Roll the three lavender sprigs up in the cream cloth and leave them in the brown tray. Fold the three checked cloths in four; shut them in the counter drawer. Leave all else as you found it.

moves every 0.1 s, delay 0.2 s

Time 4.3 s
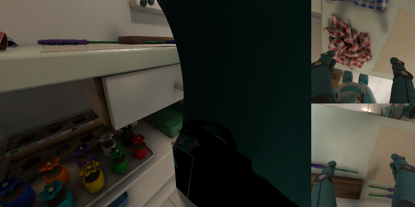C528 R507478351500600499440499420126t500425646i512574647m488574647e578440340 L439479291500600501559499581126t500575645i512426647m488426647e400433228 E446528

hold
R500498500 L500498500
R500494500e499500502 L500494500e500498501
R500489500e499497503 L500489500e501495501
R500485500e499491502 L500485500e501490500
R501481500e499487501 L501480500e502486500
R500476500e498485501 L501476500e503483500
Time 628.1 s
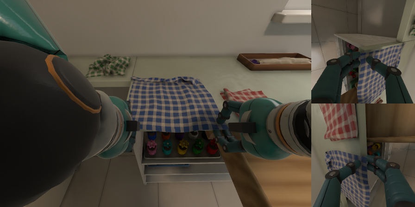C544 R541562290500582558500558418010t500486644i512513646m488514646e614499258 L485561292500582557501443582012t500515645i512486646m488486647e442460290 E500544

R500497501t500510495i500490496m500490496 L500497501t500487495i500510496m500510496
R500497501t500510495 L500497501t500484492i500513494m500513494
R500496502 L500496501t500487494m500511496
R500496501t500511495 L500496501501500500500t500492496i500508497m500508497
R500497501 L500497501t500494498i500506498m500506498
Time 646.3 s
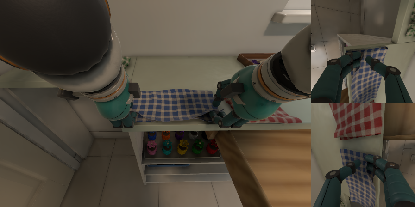C544 R540557300500588548500548412015t500483645i512515646m488515646e613492263 L484556302500588548500452588015t500517646i512485646m488485647e437449288 E500544

R500500487498500500500t500496500i500504500m500505500 L500500487499500500500t500504500i500496500m500496500
R501499484t500496500i500504500m500504500 L500500485498500500500t500504500i500496500m500496500
R500499486499500500500 L500499486
R500499490498500500500t500496500i500503500m500503500 L500498489498500500500t500503500i500496500m500496500
R500495494496500500500 L500495494497500500500t500502500e501491498
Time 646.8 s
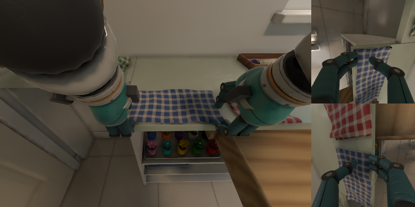C544 R540556294500589545500545411027t500477645i512522647m488522647e614492263 L484555296500589545500455589028t500523646i512478646m488479646e437448288 E500544

R500489498495500500500t500497500i500503500m500504500 L500490498495500500500t500503500i500497500m500496500
R500484500494500500500t500498500i500503500m500503500 L500484500493500501500
R500481500493500500500t500497500i500504500m500504500 L500481500493500500500t500504500i500497500m500497500
R499481500493500500500 L500480501494500500500
R499484500494500500500 L500484500494500500500t500502500e496481494
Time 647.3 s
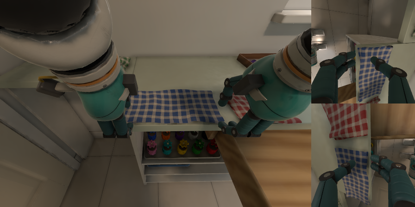C544 R540548293500593537500537407035t500473645i512526647m488526647e615486265 L485547295500593537500463593036t500527646i512474646m488474646e436440288 E500544

R500491501 L500491500e499488496
hold
hold
hold
hold
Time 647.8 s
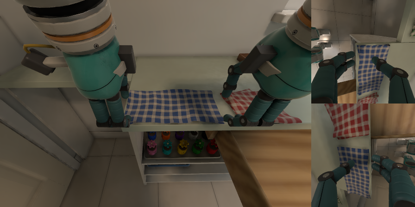C544 R540545292500595531500531405040t500471645i512528647m488528647e614483265 L484544293500595531500469595040t500529646i512472646m488472646e434435284 E500544

hold
R499499499499503500500t500499500i500501500m500501500 L502499504499502500500t500501500i500499500m500499500
R497498498498505501500t500498500i500502500m500502500 L503498509498505500500t500502500i500497500m500497500
R495498498498508501500 L504498513498508500500
R494498498497510501500t500497500i500503500m500503500 L505498514497510500500t500502500i500497500m500497500
R493497498497511501500i500502500m500502500 L507498516497511501500t500502500
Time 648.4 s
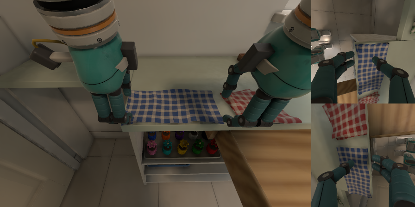C544 R539545291501596529494529405042t500470645i512529647m488529647e613483266 L485544296502596529505471595042t500530646i512471646m488471647e433434284 E500544

R492497498497512501500t500497500i500502500m500502500 L508497518497513501500t500502500i500498500m500498500
R491498498496514502500 L509497519496515501500t500502500e503497499
R491498498496515502500t500498500i500502500m500502500 L509497520496515500500t500502500i500498500m500498500e503499500
R491497498496516502500i500502500 L510497519496516500500t500502500
R491498498496516502500t500498500i500503500m500503500 L509499518496516501500t500503500i500497500m500497500
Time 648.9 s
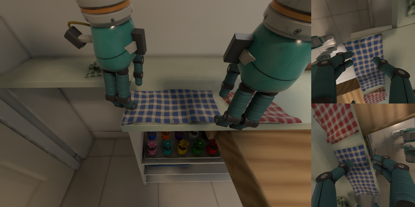C544 R535544290505597522471523407048t500467645i512531647m488532647e607486270 L490542305506597522529477593047t500533646i512468646m488468647e434433284 E500544

R490498498497516502500m500502500 L510498518497516501500t500502500i500498500m500498500
R490499499497516502500t500497500i500503500m500503500 L510499516497517501500t500502500i500497500m500497500
R491499499497515502500t500498500i500502500 L509499514497516501500
R491499500498514502500t500497500i500503500m500503500e490498506 L509499512497515501500t500503500i500497500m500497500
R491500500498514502500i500502500e490497507 L510500511497516501500
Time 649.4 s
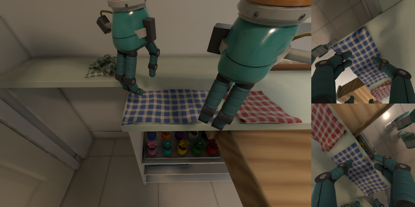C544 R530542289507599514444516419053t500464645i512535647m488534647e601489274 L495541314510599513555484582053t500535646i512466646m488466646e434438285 E500544

R491500502499515502500t500497500i500503500m500503500e490501505 L510501509497516501500t500503500i500497500m500497500
R490502503499516502500e490505503 L510502508498516501500
R489502505499517503500t500497500i500503500m500503500e490501504 L512501509498517501500t500503500i500497500m500497500
R489503505499517503500e491501504 L512503508498517502500
R489504506499517503500t500497500i500503500m500503500 L512504508498518503500t500503500i500497500m500497500
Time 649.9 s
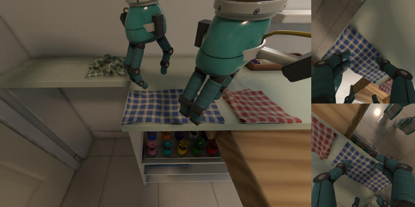C544 R525543290507599509422511438059t500461645i512538647m488538647e595490276 L500541320510599505577489562059t500539645i512462646m488462646e436445288 E500544

R489503507500517504500 L512503508498518502500
R489504507500517504500t500497500i500503500m500503500 L511505507498517502500t500503500i500497500m500497500
R489505507500516503500 L511505506499517502500
R490506507500515503500t500497500i500503500m500503500 L511505506499516502500t500503500i500497500m500497500
R492506507500514503500 L510506505499514502500
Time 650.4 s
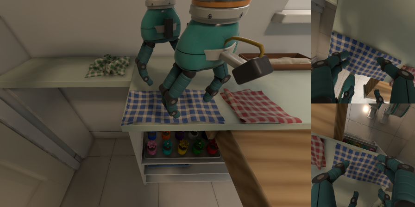C544 R518545293503600506406505466066t500458645i512541647m488541647e591492278 L507544323506600498594495534066t500542645i512459646m488459646e444454289 E500544

R493505507500513503500t500497500i500503500m500503500 L508506504499513502500t500503500i500497500m500497500
R494505506500511502500 L506505503500511502500
R495507504500508502500 L505506501500508502500
R496509504500507502500 L504508500500507502500
R497510504500506502500 L503510499500506501500
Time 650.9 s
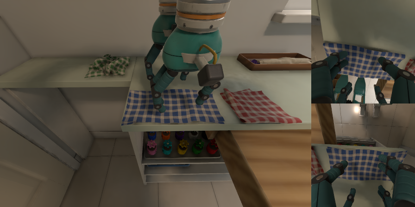C544 R514548297500600505401501489073t500454645i512544647m488544647e587496278 L511547326501600495599499511073t500546645i512456646m488456646e453460289 E500544

R498511503500505501500 L503512498500505501500
R499513503500504501500 L502513498500504501500
R499512502500503501500 L502512498500503501500
R499511501 L501510499500502500500
R499508501 L501508499
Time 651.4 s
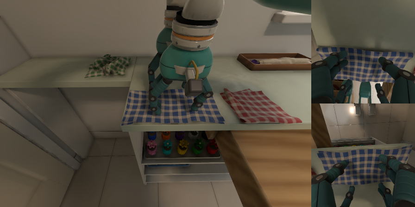C544 R513554299498600505400498499073t500454645i512544647m488544647e586500276 L512553325498600494600502501073t500546645i512455646m488455646e457465288 E500544

R499507500 L500508499
R500506500 L500506500
R501506500 L500505500
R501504500 L500504500
R500504500 L500504500
